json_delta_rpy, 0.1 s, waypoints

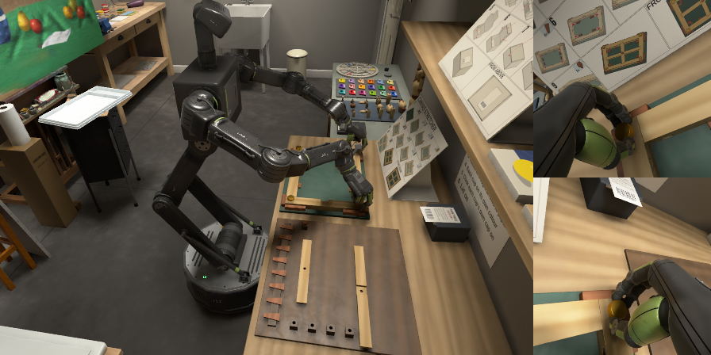R 615 -180 51, 0 1 -100, 83 -56 0, 18, tips 14 31 124, 25 65 125, 5 63 125, -10 40 59, -21 40 54. L 604 175 53, -1 1 -100, -99 -16 1, 18, tips 15 -34 123, 24 -65 125, 6 -69 125, -10 -40 59, -21 -40 54. Base. Camera 470 -1186 926, -16 77 -61, 98 18 -3

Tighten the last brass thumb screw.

{"right": {"position": {"x": 1.6, "y": 2.3, "z": 0.0}, "rotation": {"roll": -0.3, "pitch": -0.2, "yaw": -30.9}, "grip": 0.04, "thumb": {"thumb_x": 2.9, "thumb_y": 18.6, "thumb_z": -6.4}, "index": {"index_x": -2.2, "index_y": -8.9, "index_z": -2.6}, "middle": {"middle_x": 0.5, "middle_y": -7.5, "middle_z": -3.0}, "ring": {"ring_x": 0.0, "ring_y": 0.6, "ring_z": -1.8}, "little": {"little_x": 0.1, "little_y": 0.9, "little_z": -1.6}}, "left": {"position": {"x": -0.4, "y": 2.0, "z": 0.0}, "rotation": {"roll": -0.7, "pitch": -0.3, "yaw": -32.1}, "grip": 0.04, "thumb": {"thumb_x": 2.0, "thumb_y": -16.9, "thumb_z": -5.9}, "index": {"index_x": -1.9, "index_y": 10.8, "index_z": -3.1}, "middle": {"middle_x": -0.4, "middle_y": 9.6, "middle_z": -3.3}, "ring": {"ring_x": 0.3, "ring_y": -1.0, "ring_z": -2.4}, "little": {"little_x": -0.1, "little_y": -1.1, "little_z": -2.2}}, "base": {"forward": 0.0, "left": -0.2, "turn_left": 0.0}}
